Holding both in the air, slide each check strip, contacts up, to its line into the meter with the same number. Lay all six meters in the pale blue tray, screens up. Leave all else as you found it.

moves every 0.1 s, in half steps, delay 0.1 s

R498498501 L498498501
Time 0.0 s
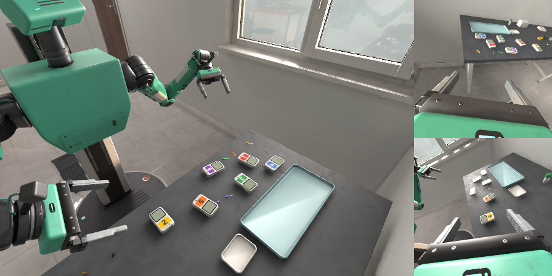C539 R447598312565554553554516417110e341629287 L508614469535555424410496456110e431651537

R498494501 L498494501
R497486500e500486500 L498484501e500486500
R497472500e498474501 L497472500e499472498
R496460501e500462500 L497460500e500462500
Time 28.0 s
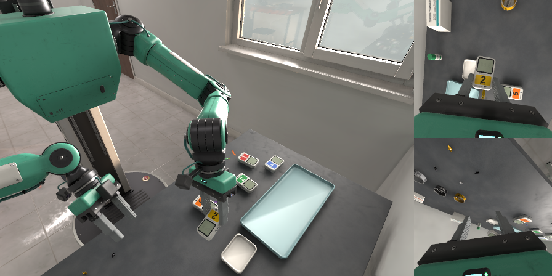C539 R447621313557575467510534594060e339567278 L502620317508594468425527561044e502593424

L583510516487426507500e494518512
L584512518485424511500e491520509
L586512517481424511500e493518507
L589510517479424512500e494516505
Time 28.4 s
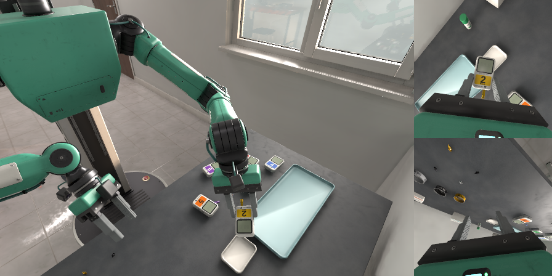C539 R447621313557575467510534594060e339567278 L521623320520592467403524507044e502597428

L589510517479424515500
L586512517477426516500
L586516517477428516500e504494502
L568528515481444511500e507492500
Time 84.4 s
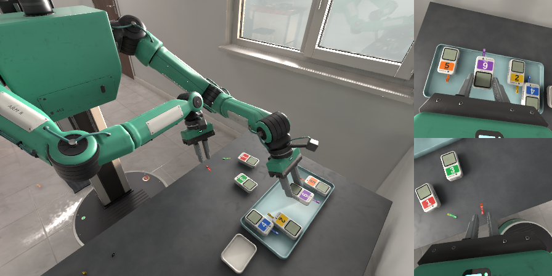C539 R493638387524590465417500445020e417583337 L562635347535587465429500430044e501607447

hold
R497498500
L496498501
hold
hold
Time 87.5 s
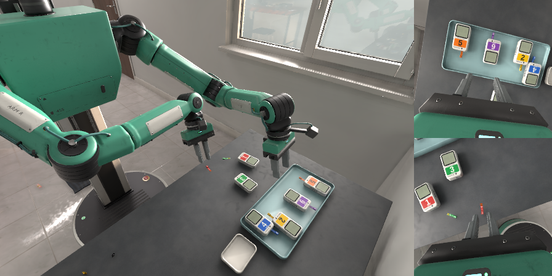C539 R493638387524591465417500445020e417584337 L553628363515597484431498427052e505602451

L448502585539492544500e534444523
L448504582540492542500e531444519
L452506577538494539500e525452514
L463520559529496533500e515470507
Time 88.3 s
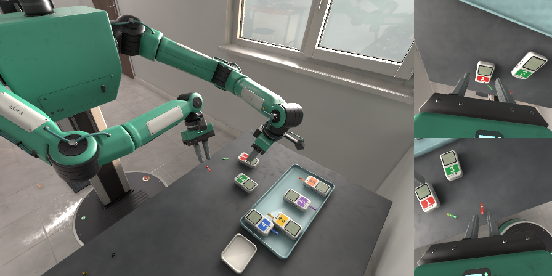C539 R493638387524591465417500445020e417584337 L538635388470593523437500422060e514587460

Le503492498
L498498501
L498498501e505488496
hold
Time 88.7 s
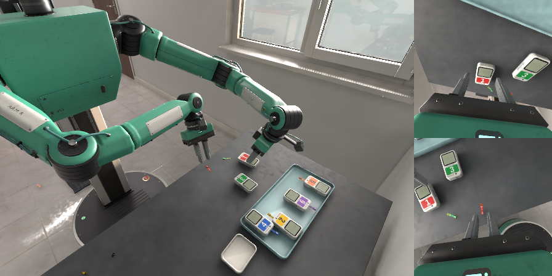C539 R493638387524591465417500445020e417584337 L538636388470593523437500422060e515585460

hold
hold
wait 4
R504506492 L495506496
R509514486500502500500 L492516496e501498492
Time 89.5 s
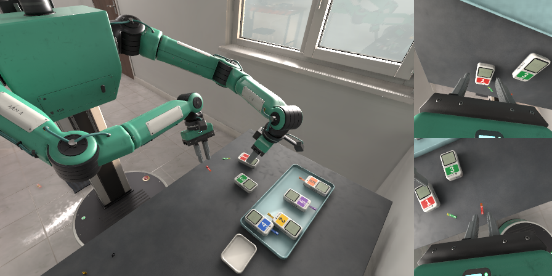C539 R493638387524591465417500445020e417584337 L538636388470593523437500422060e515584460

R509518486 L493522497e503494493
R507520490 L496522498e503494493
R501516494 L497518500e500502493
R498510497 L498514501
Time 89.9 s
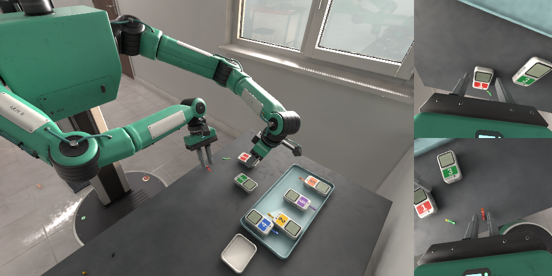C539 R496642385523591465416500445020e417585338 L537641387470593523437500422060e516583460

R497504500 L497508500
R498502501
hold
hold
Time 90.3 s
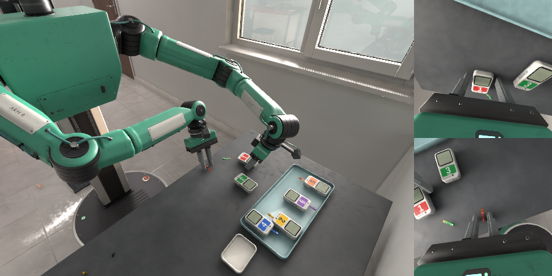C539 R496644384523590464416500445020e417586338 L537643387471593523437500422060e516584459

R498502501500500500480 L498498501500500500470
hold
hold
hold
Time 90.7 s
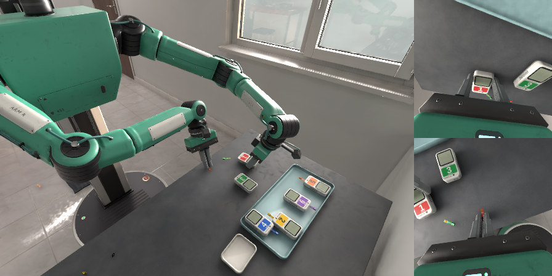C539 R496644385524590464416500445005e417586338 L537643387470593523437499422044e516584459

hold
L497498500
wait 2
R496488498 L497484500
R496470498498498501500 L497468500e507478503
R492446496497486502500 L494444499499496498500e515458507
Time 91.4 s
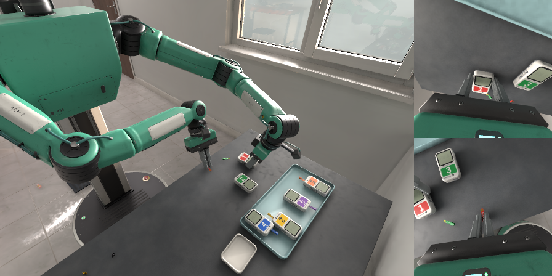C539 R496643384523590464416500445005e417585338 L537643387470593523437500422044e516584460

R485430493495470506500 L486428495494492499500e518446514
R478434486490448510500 L469432481483476500500e512464531
R472444481482432513500 L451442466472460503500
R470452479475426513500 L442460461469454508500
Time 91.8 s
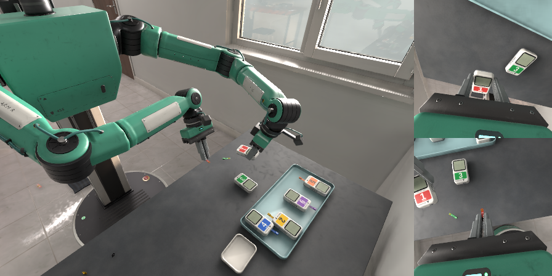C539 R493630382528590466432493427005e416577330 L534629385470594515445495417044e519575465

R473454480473428514500 L442470461469452512500
R483462483475440513500 L448478466475458516500
R495472486480454510500 L460482472480468517500
R507482490487474507500 L472488481487478512500
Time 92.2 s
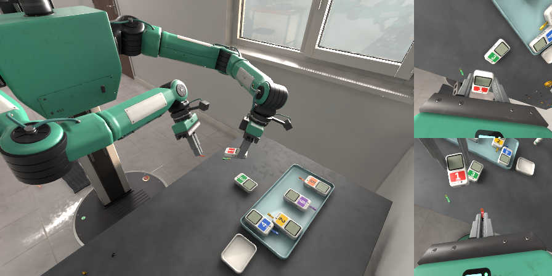C539 R488621378537586465478472407005e414564321 L523622377463592484476474406044e518577475

R515494494497492502500 L483492490493486507500
R512496499 L491496494496492505500
R503498500 L493498497
R500498500
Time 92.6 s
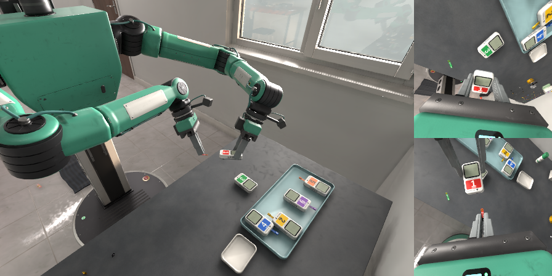C539 R491619377538585465491466406005e415560321 L519621374460587473490466406044e517578479

hold
L497496500
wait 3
R500498500
R504498499
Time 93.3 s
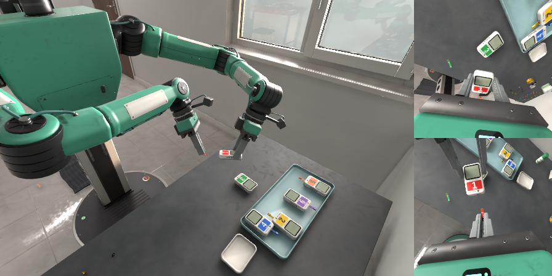C539 R492619377539585465490466406005e415561321 L519621374459587473490466406044e517578479

R507498500
R508498501499500498500
R507498500
R504498499
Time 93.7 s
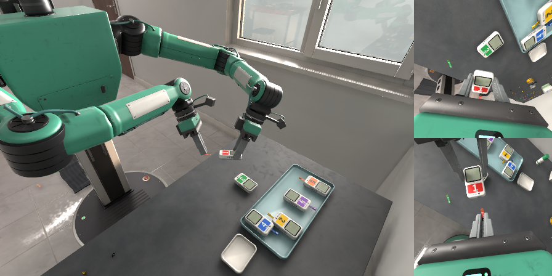C539 R493619377539585465490466407005e416560322 L519621374459587473490466406044e517578479

hold
hold
hold
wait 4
R509498499
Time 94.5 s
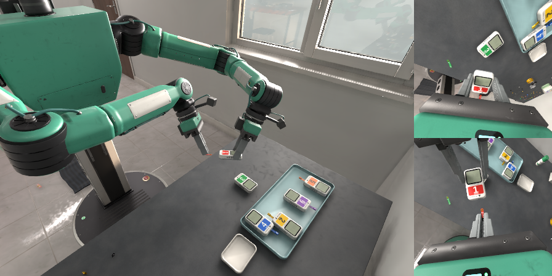C539 R494619377539585464490466407005e416560322 L519621374459587473490466406044e517578479

R518498497
R522498496
R520498498
R516496498
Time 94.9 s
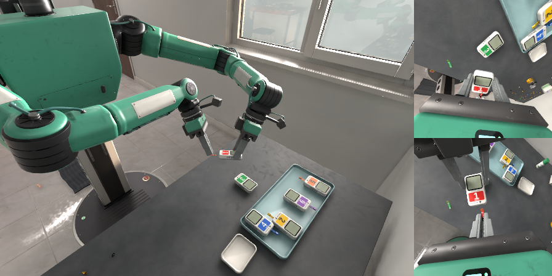C539 R499619376539585464490465407005e417560324 L519621374459587473490466406044e517578479

R509496499
R504498499
R504498499
hold
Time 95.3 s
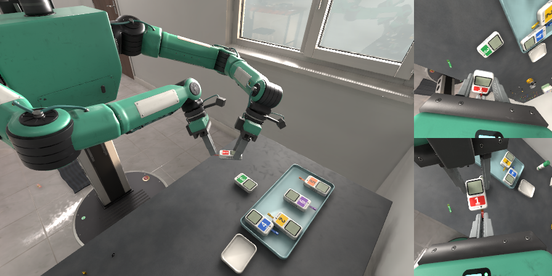C539 R501619376539585464490465407005e418560326 L519620374460587473490466406044e517578479

R500498500
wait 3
R502498499
R506498498
R509498499
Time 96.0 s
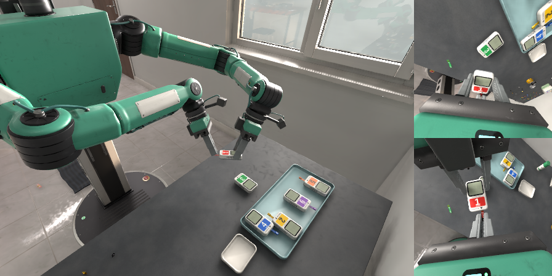C539 R502619376539585464490465407005e418560326 L519621374460587473490466406044e517578479

R507498500
R504498499
hold
R502496499
